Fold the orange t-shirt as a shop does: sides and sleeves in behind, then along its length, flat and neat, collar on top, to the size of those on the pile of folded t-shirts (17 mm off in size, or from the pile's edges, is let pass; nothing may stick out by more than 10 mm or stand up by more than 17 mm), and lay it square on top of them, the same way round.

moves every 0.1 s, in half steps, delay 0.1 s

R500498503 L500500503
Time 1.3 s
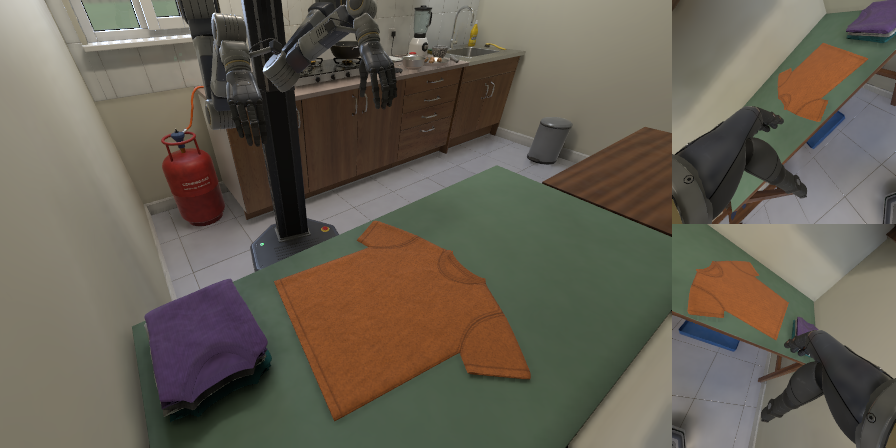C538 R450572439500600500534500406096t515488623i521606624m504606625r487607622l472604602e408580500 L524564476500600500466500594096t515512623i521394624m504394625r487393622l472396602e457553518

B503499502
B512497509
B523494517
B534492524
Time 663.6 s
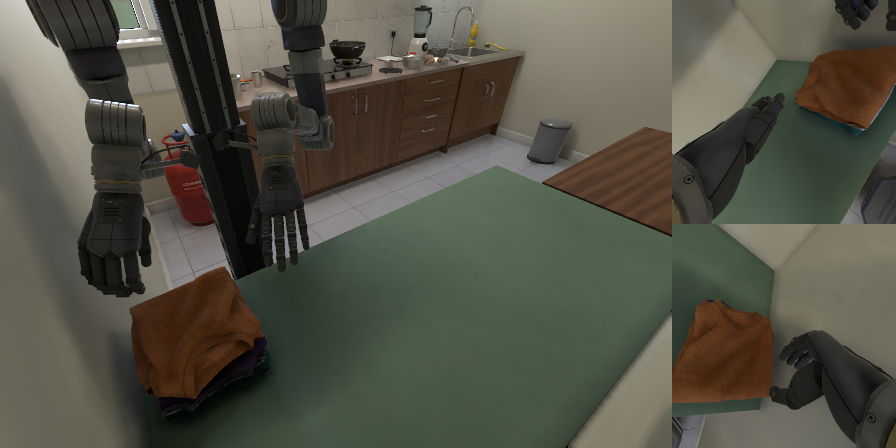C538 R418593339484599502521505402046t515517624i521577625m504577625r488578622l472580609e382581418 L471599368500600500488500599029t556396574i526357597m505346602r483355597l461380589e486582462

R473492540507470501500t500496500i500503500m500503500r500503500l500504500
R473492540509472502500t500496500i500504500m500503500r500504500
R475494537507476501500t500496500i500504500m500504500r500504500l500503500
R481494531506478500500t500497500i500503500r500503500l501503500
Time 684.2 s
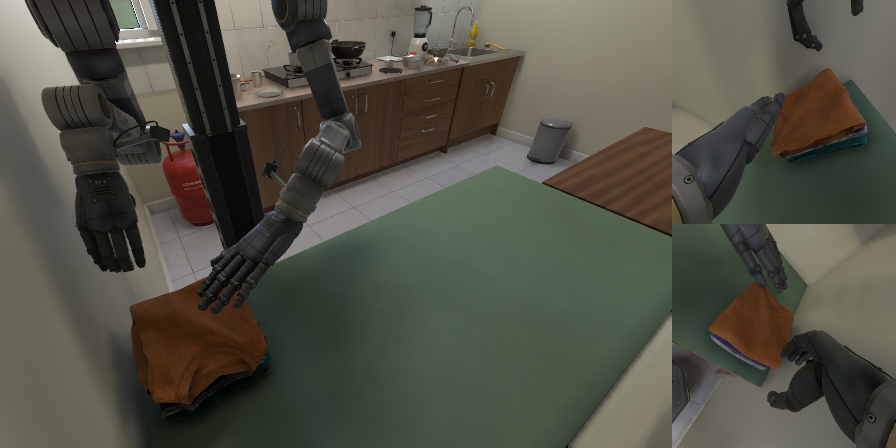C538 R409591352481598505551514415059t515510624i521584625m504585625r488585622l473587609e376577430 L463606344486598485567521571029t556396574i527357597m505346602r482355597l460377585e503576442

L445522499492508509500
L446522501492508509500
L446520503491508508500
L444520506491508508500
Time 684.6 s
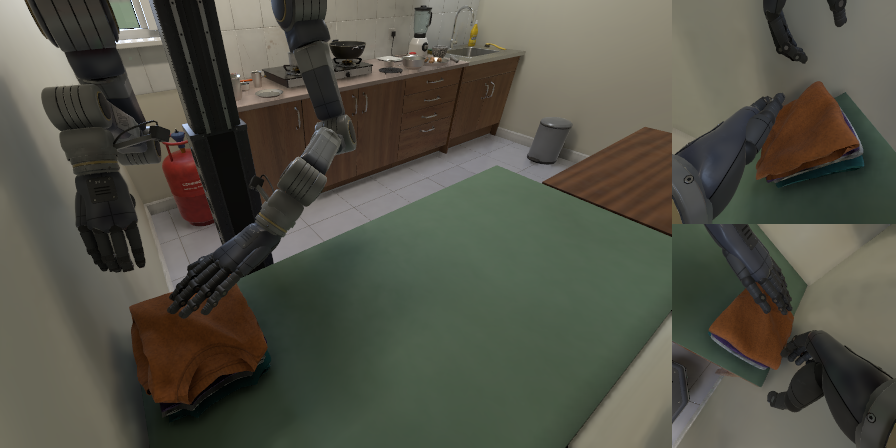C538 R409591352481598505551514415059t515510624i521584625m504585625r488585622l473587609e376577430 L451611343479596480570529566029t556396574i527357597m505346602r482355597l460377585e500577442

L440520511492508509500
L439520515492508509500
L439518518492508509500
L443520519493508507500
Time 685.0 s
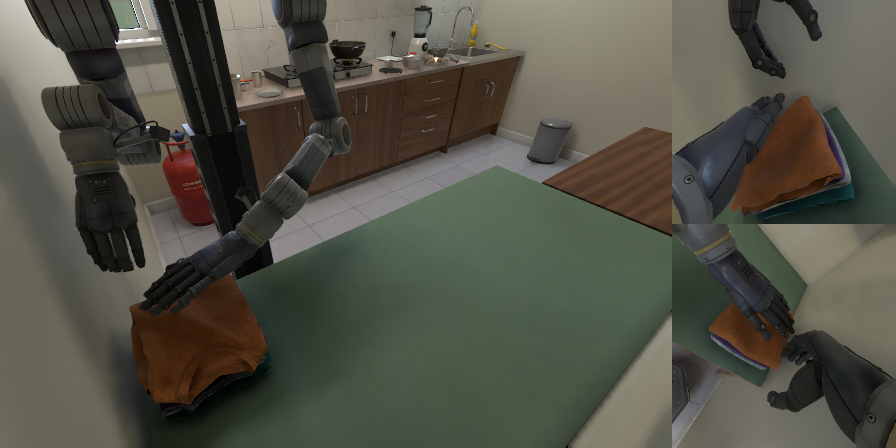C538 R409591352481598505551514415059t515510624i521584625m504585625r488585622l473587609e376577430 L437616345471593476571537559029t556396574i527357597m505346602r482355597l460377585e496579443

L452522519493508507500
L464526514493508507500
L478532510
L490530505
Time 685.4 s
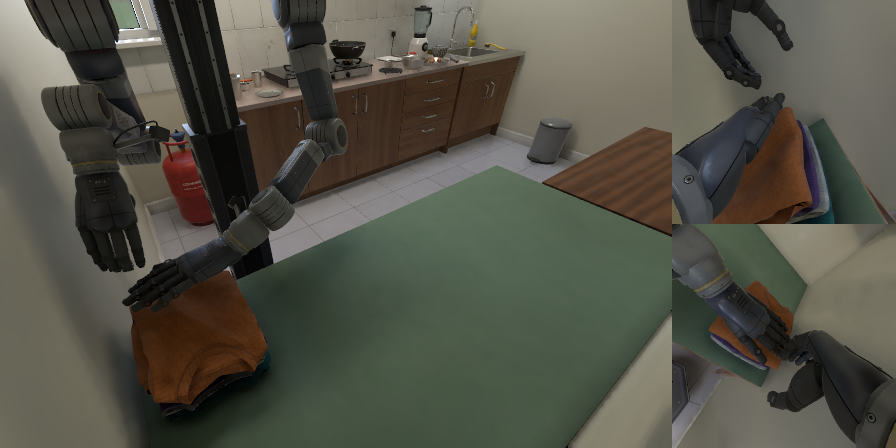C538 R409591352481598505551514415059t515510624i521584625m504585625r488585622l473587609e376577430 L427621348465590474573544553029t556396574i527357597m505346602r482355597l460377585e494579444

L496524504
L499514501
L499506504
L500500503
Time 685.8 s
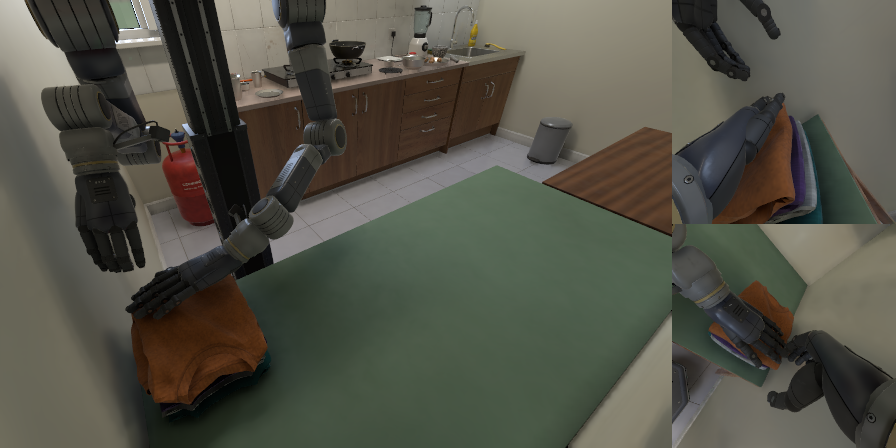C538 R409591352481598505551514415059t515510624i521584625m504585625r488585622l473587609e376577430 L426626348465590474572544553029t556396574i527357597m505346602r482355597l460377585e493579444

hold
hold
L500502503
L499506501
L499508501
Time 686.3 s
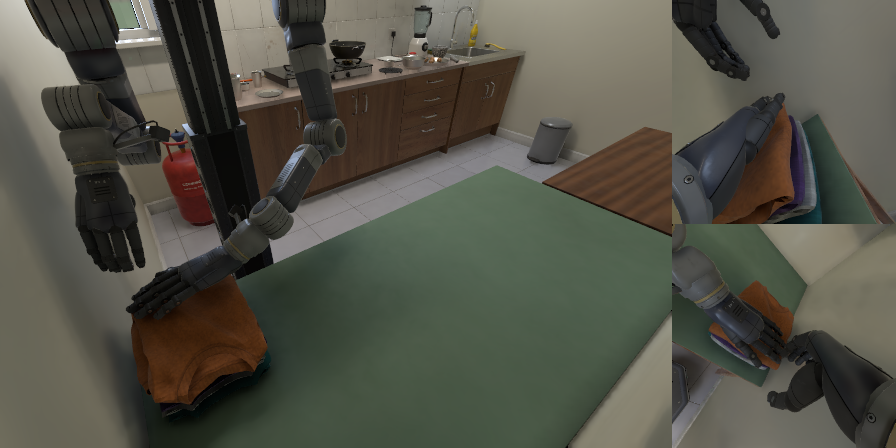C538 R409591352481598505551514415059t515510624i521584625m504585625r488585622l473587609e376577430 L426626348465590474572544553029t556396574i527357597m505346602r482355597l460377585e493579444

L500510503
L500510503
L500510503
L501510501
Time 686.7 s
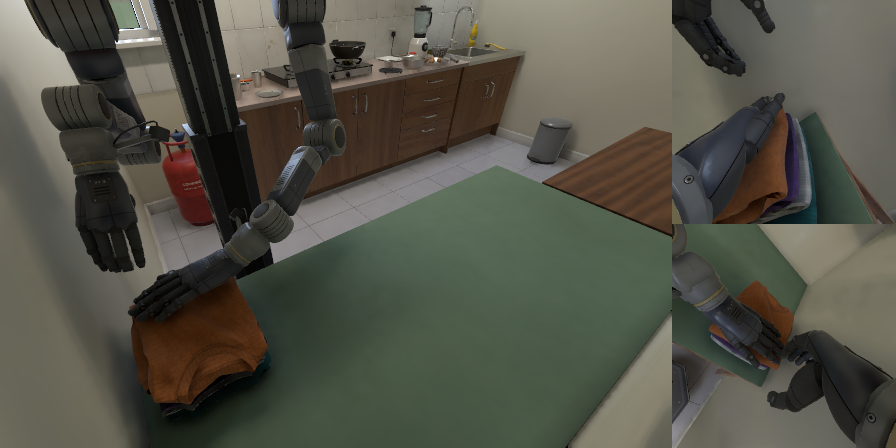C538 R409591352481598505551514415059t515510624i521584625m504585625r488585622l473587609e376577430 L426629348465590474573544553029t556396574i527357597m505346602r482355597l460377585e492579444

L500510500
L499508501
L500510503
L500510503
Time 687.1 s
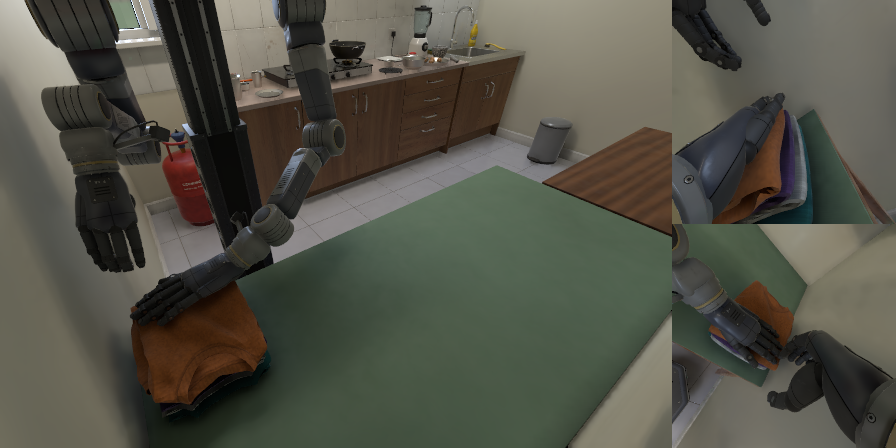C538 R409591352481598505551514415059t515510624i521584625m504585625r488585622l473587609e376577430 L426631348465590474572544553029t556396574i527357597m505346602r482355597l460377585e492579443

L500510503
L500510503
L499510501
L500510500
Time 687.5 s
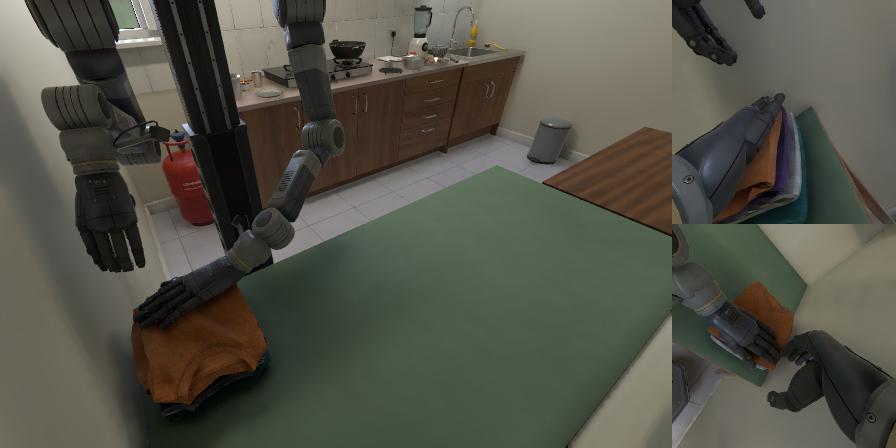C538 R409591352481598505551514415059t515510624i521584625m504585625r488585622l473587609e376577430 L426633348465590474572544553029t556396574i527357597m505346602r482355597l460377585e492579443

L501510501r500501500
L501510501
L500512503m499501501
L500514503t499500500
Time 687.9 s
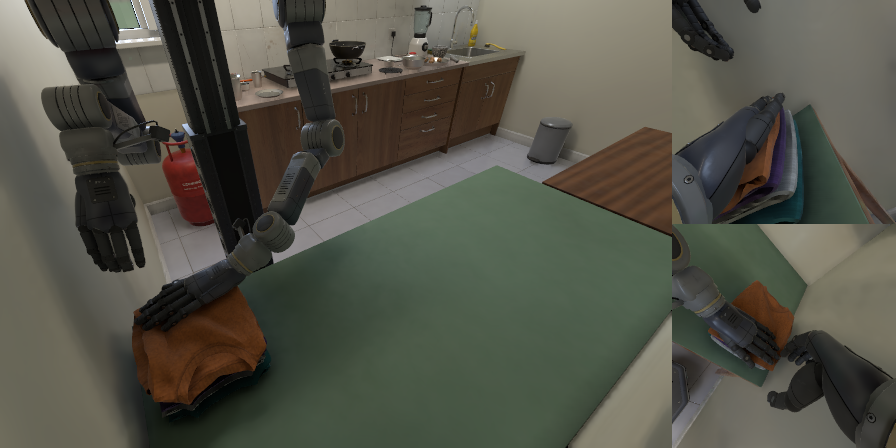C538 R409591352481598505551514415059t515510624i521584625m504585625r488585622l473587609e376577430 L426635348464590474572544553030t556396574i527356596m505345601r482355597l460377585e491579442

L500516503m499502502l501500501
L501518501r500501502
L501522501m499503503
L500498503500500500500i500502503r500502503
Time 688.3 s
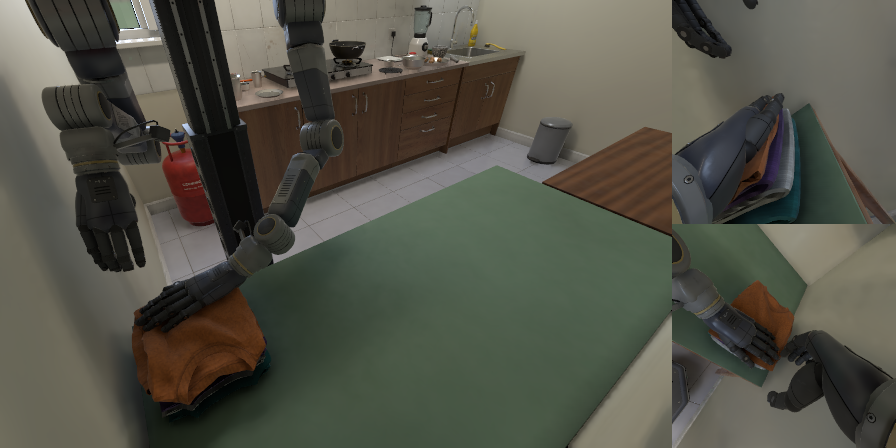C538 R409591352481598505551514415059t515510624i521584625m504585625r488585622l473587609e376577430 L426637348464589473572545553030t555396574i527355595m505345600r482354595l460376584e491579441

L500496503501500499500i500503504m499503504r500503503l500501501
Lr500503503
Lt501500501i500502503l500501501
L500504503
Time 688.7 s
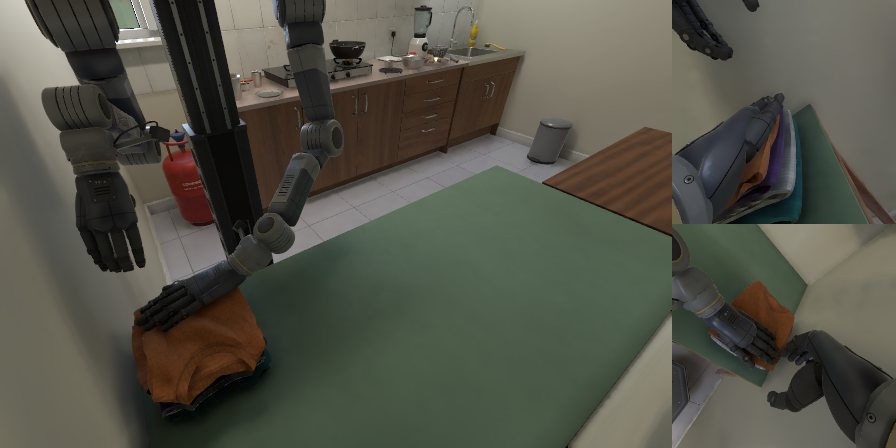C538 R409592352481598505551514415059t515510624i521584625m504585625r488585622l473587609e377577430 L426636348464589473572545552029t555396574i527356596m504347602r483355598l461377585e491579442

Ll499502501
Lt501500500i500501500r500501501
Lt500499500i500500499
Lt500500499m500501501
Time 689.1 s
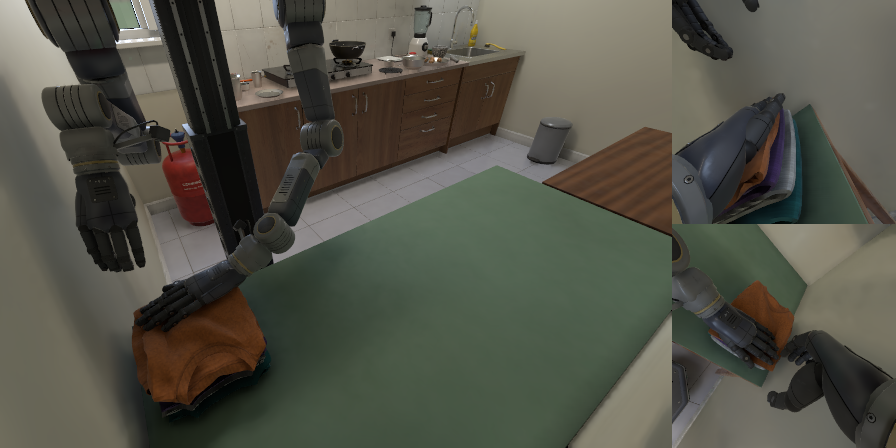C538 R409591352481598505551514415059t515510624i521584625m504585625r488585622l473587609e377577430 L426636348464589472572545552029t556397575i527357598m504347603r483356598l460378585e491579442

Lt496498500i500500499l500500501
Lt498499500r499500501
L500506503504500498500t494498500m500501500
L502508504t496499500i500500498
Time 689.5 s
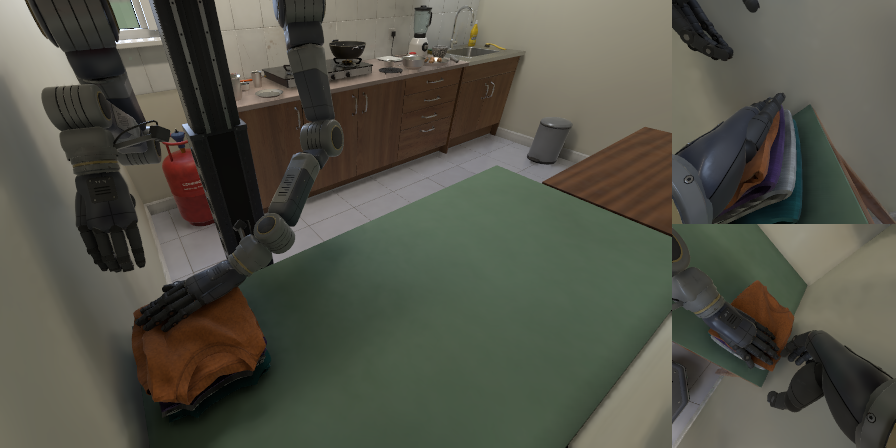C538 R409591352481598505551514415059t515510624i521584625m504585625r488585622l473587609e377577430 L426636348464589472572546552029t556396574i527357598m504347603r482355598l460378585e491579442

L501510501t500500501i500500498r500500499
Li500500498m500500501
L501510501t501500500i501499496r500499498
Lt501500499i501498495r500499498l501500500
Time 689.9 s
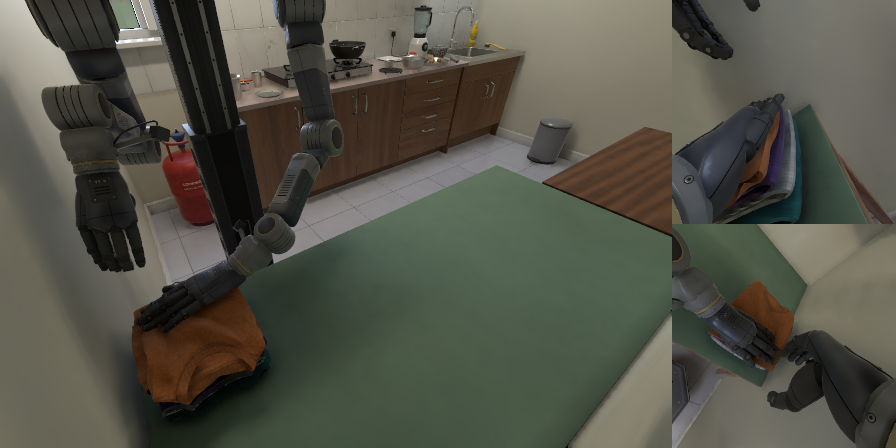C538 R409591352481598505551514415059t515510624i521584625m504585625r488585622l473587609e377577430 L426636348464589473572545552029t555396575i527357598m504347602r482355598l460378586e491579442

L500510503t501501499i501498494
L500510503i500499498r499499498
Li500500501r499499497
L500510503i499502504r499499497l499501501
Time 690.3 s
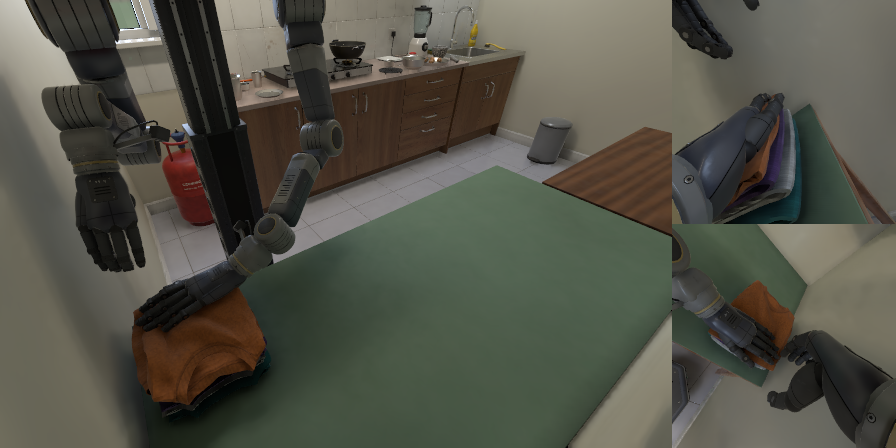C538 R409591352481598505551514415059t515510624i521584625m504585625r488585622l473587609e377577430 L426636348464589473572545553031t555396574i527354591m504346602r483355597l461377585e491579442

L500512503t498499501i500502505r499499496
Li500502504m499502502r499498494
Lr499498495
Lt501500500i500503503r499501499
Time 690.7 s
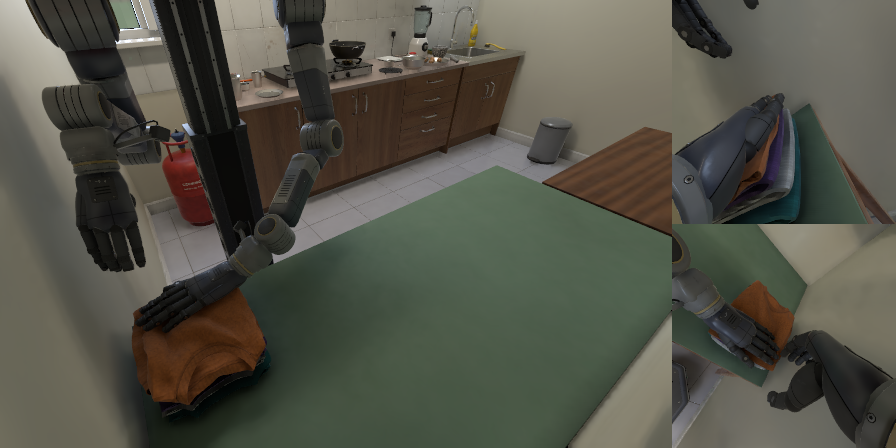C538 R409591352481598505551514415059t515510624i521584625m504585625r488585622l473587609e377577430 L426636348464589473572545553030t555396574i527355595m504346601r482353594l460377585e491579442

Lr500499501
Li499503503r500500502
Lm500503503r501501503
Li499503504r501504505
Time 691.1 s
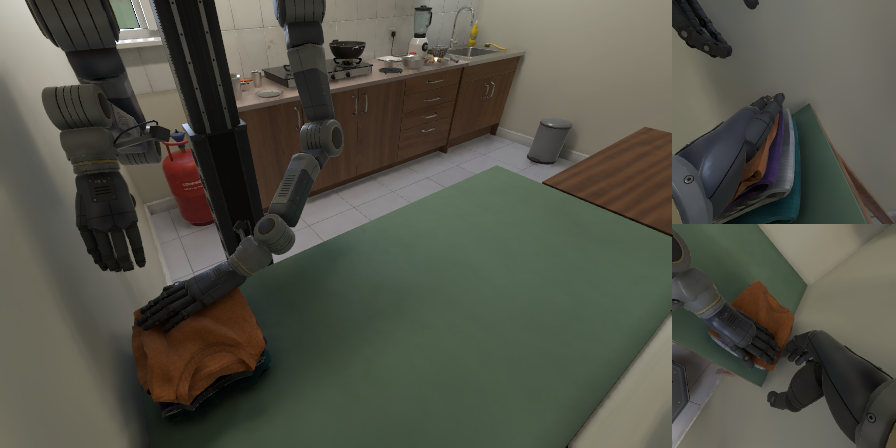C538 R409591352481598505551514415059t515510624i521584625m504585625r488585622l473587609e377577430 L426636348464589473572545553030t556396574i527356595m504346601r482351592l460377585e491579441

hold
Lr500502503
Li499504504r500502503
hold
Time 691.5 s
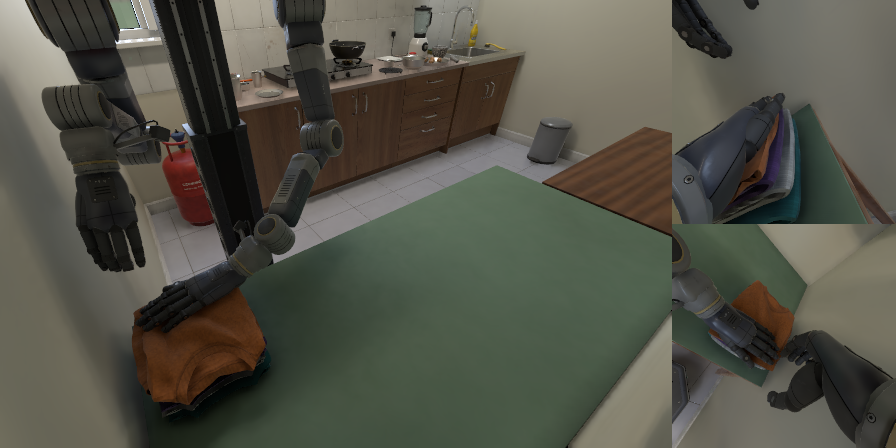C538 R409591352481598505551514415059t515510624i521584625m504585625r488585622l473587609e377577430 L426636348464589473572545553030t556396574i527356596m504347602r482354596l460377585e491579441

hold
Ll500502502
L502508504r501502503
L502500504
L500492503t499500500r501503503
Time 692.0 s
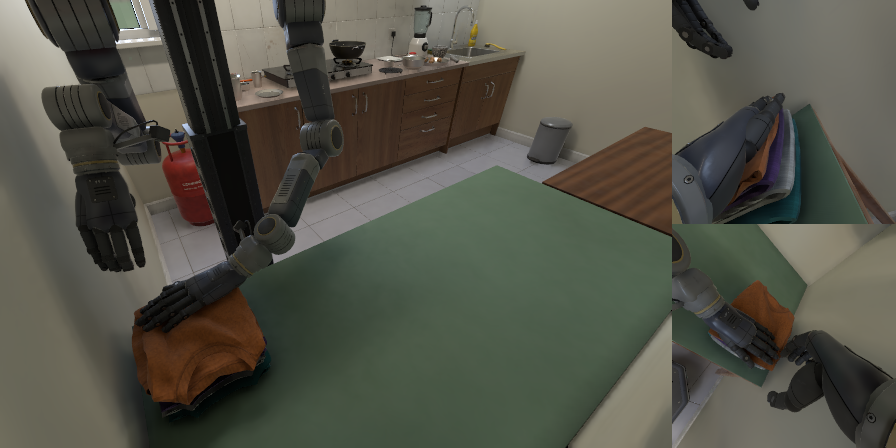C538 R409591352481598505551514415059t515510624i521584625m504585625r488585622l473587609e377577430 L426636348464589473572545553029t556396574i527357597m504347602r482354597l460378585e491579442

L500482503
L500474503i500502502r500501500l501500500
L501470501i501500500m500499499l500499499
L505474494t501500500i501498498m500498498r500498498
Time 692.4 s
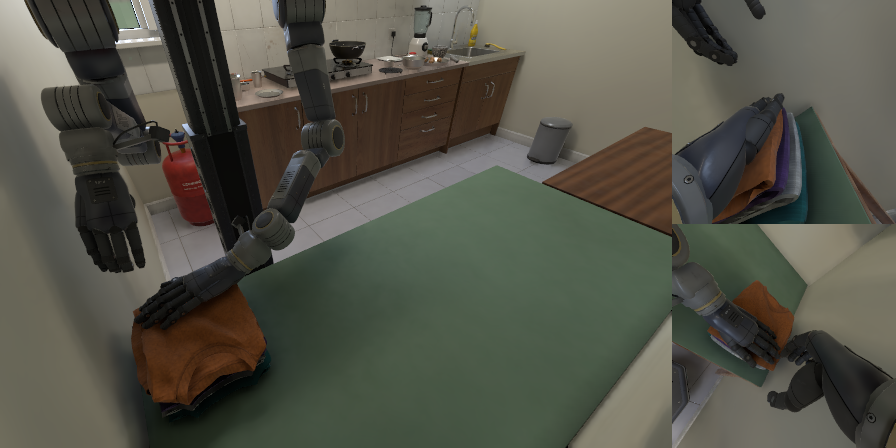C538 R409592352481598505551514415059t515510624i521584625m504585625r488585622l473587609e377577430 L426632348464590474572544553027t555396574i526359600m504349604r483357600l460379586e491579443

L513480482501500499500i500497497
L522484472i500498498r500499499
L526488464
L527496463501500499500
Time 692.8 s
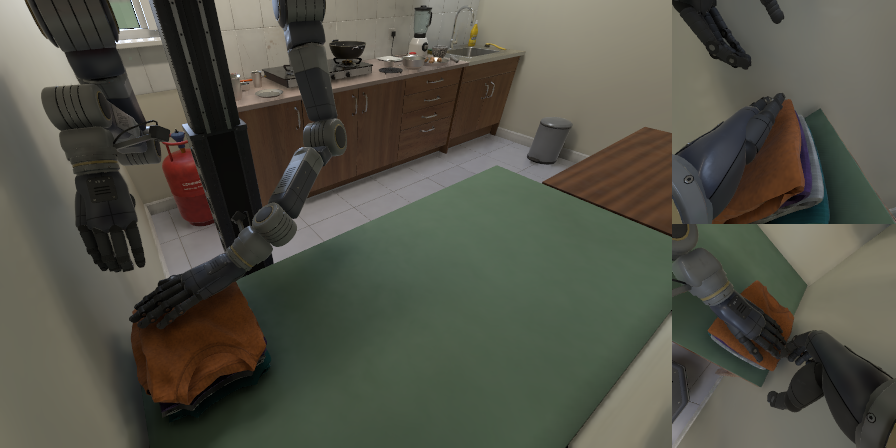C538 R409591352481598505551514415059t515510624i521584625m504585625r488585622l473587609e377577430 L429628344465590475573543553029t556396574i527357597m504347602r483355598l460378585e493578440

L526502464
L525506466
L522510469
L516514479
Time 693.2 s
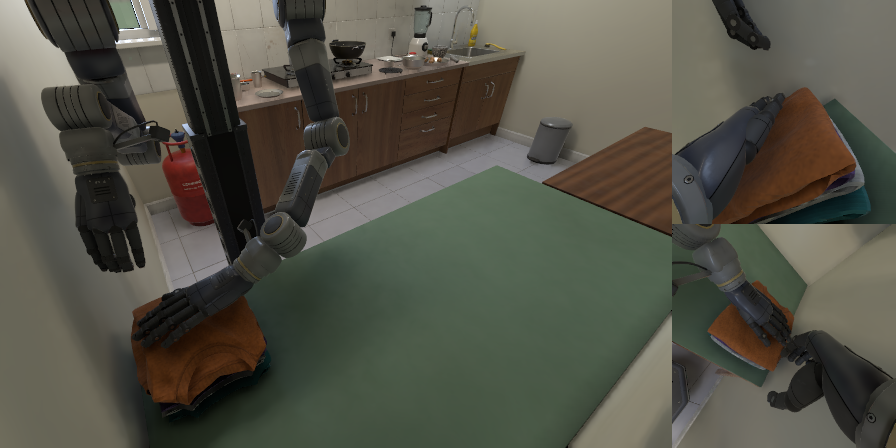C538 R409591352481598505551514415059t515510624i521584625m504585625r488585622l473587609e376577430 L435628336466591475573542554029t556396574i527357597m504347602r483355598l460378585e494575432

L508518491
L503518500
L502516504
L500510503
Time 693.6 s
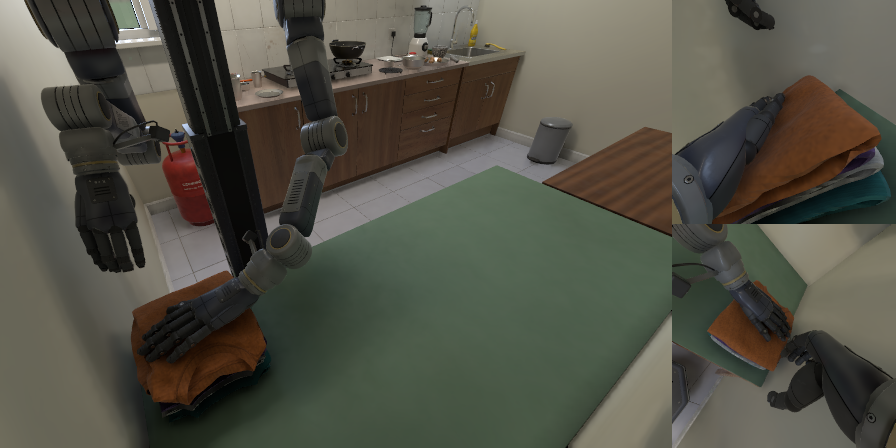C538 R409591352481598505551514415059t515510624i521584625m504585625r488585622l473587609e376577430 L437632333466591475573542554029t556396574i527357597m504347602r483355597l460378585e493573427

hold
hold
hold
L500502503
L500508503
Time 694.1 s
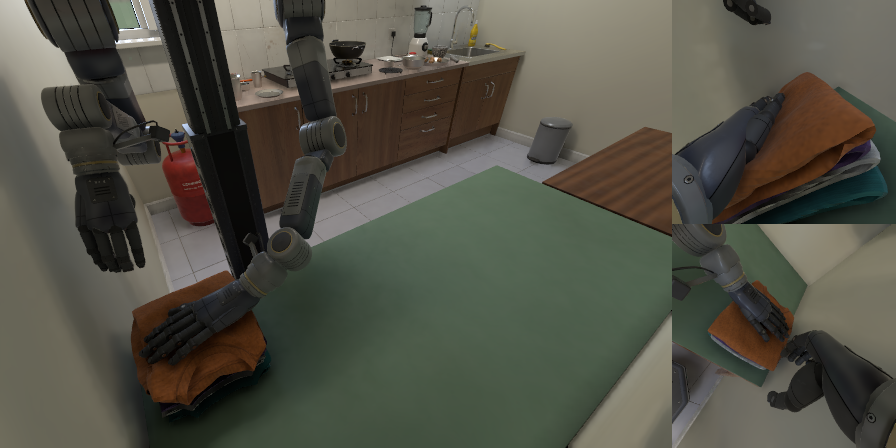C538 R409591352481598505551514415059t515510624i521584625m504585625r488585622l473587609e376577430 L437634333466591475573542554029t556396574i527356597m504347602r483355597l460378585e492573427

L500510503
L500512503
L500512503
L500514503
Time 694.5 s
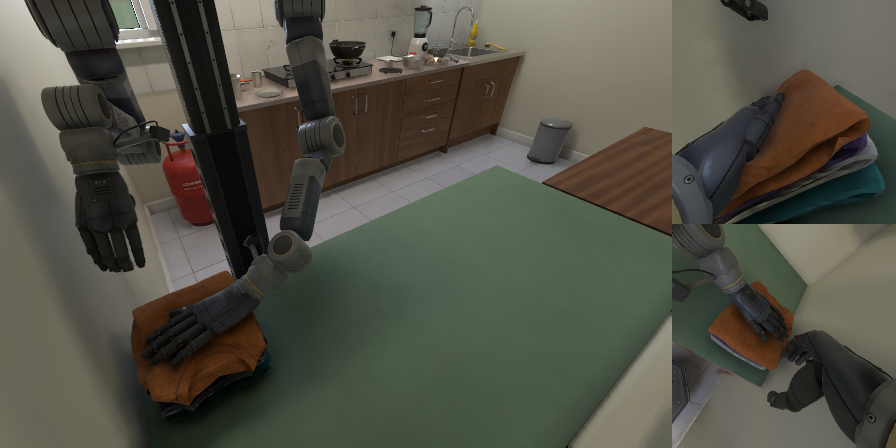C538 R409591352481598505551514415059t515510624i521584625m504585625r488585622l473587609e376577430 L437635333465590475573543554030t556396574i527356596m504346601r482355597l460377585e491573427

L502516504t501501501
L502518504i500502502r500502502
L500498503501500499500i500502503m500501502r500502503
Lt500501501i500503503m500502502
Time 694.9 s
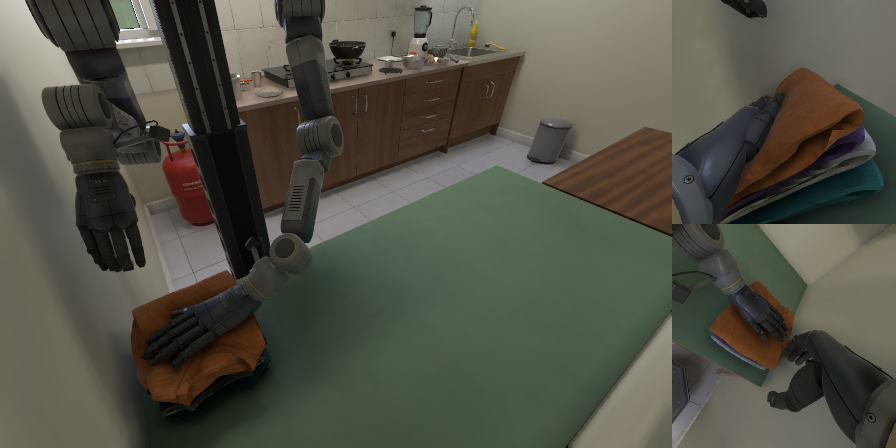C538 R409591352481598505551514415059t515510624i521584625m504585625r488585622l473587609e376577430 L437636332464590474572544553030t556396574i527355595m504346601r483354595l460377585e490572426

Li500503503m500502502r500502503
hold
Lt500500501m500501501r499502502
hold
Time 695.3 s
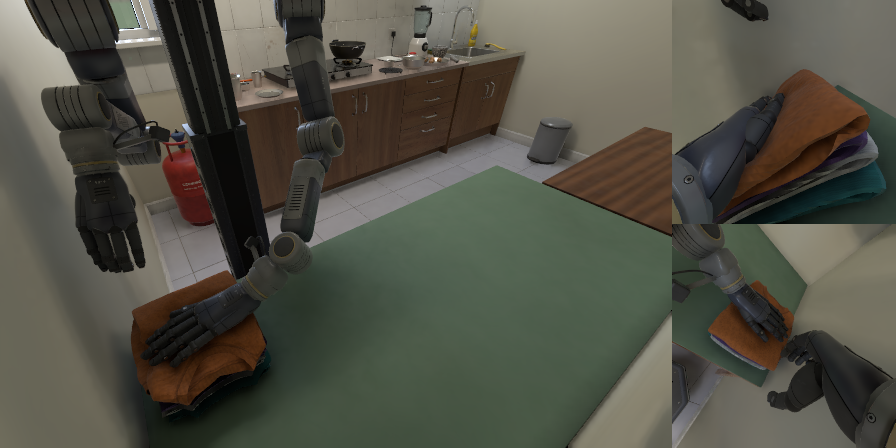C538 R409591352481598505551514415059t515510624i521584625m504585625r488585622l473587609e376577430 L437635332464590474572544553029t556396574i527357597m504347602r483355597l460377585e491573426

Li500501502
hold
Lt499500500m500500501r500502502
L502506504
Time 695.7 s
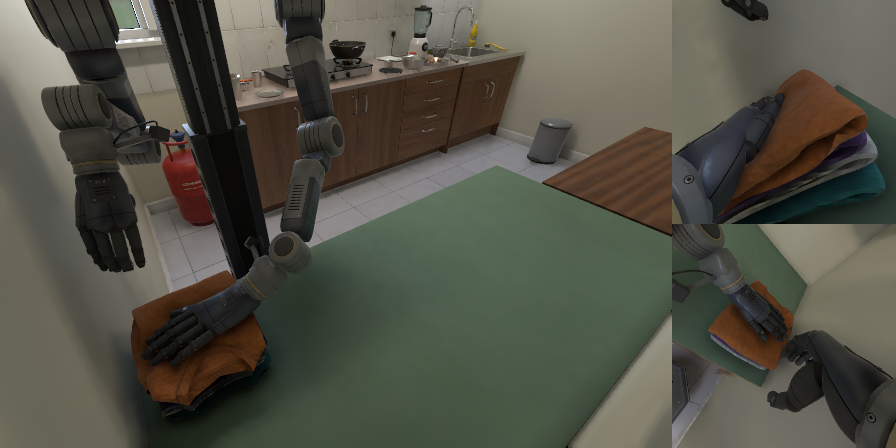C538 R409591352481598505551514415059t515510624i521584625m504585625r488585622l473587609e376577430 L437635332464590474572544553029t556396575i527356597m504347602r482355597l460377585e491573426

hold
L500508503m500500499
L502510504
Lm500499498r500502502
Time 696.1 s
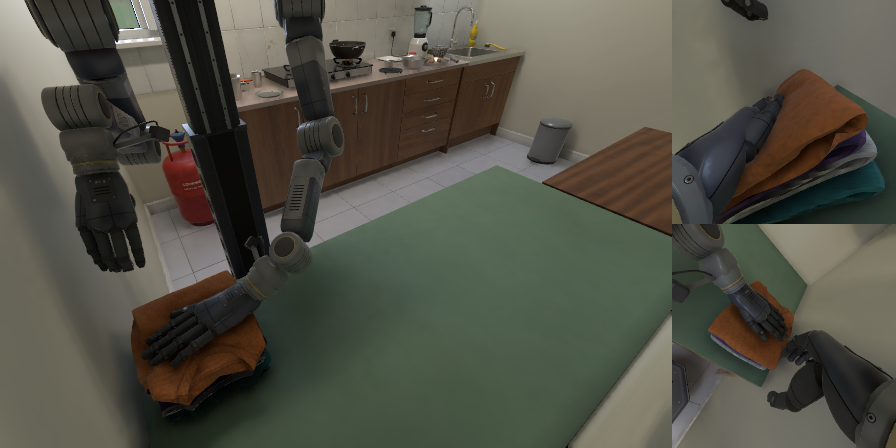C538 R409591352481598505551514415059t515510624i521584625m504585625r488585622l473587609e376577430 L437635332464590474572544553029t555396574i527356597m504346602r482355597l460377585e491573426

L502510504503500497500
hold
L500510506i500502501m500499497
L500512506t501500501m500499497
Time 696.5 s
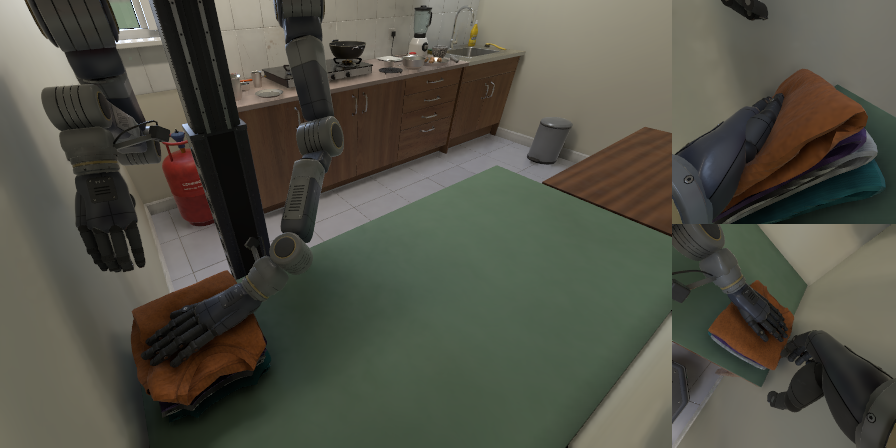C538 R409591352481598505551514415059t515510624i521584625m504585625r488585622l473587609e376577430 L437635332464590474572544553029t555396574i527356597m504346602r482355597l460377585e491572426

Lm500499496l500500501
Lm501499496
Lt501501501m501499496
L502510504t500501501i501503503m500501499
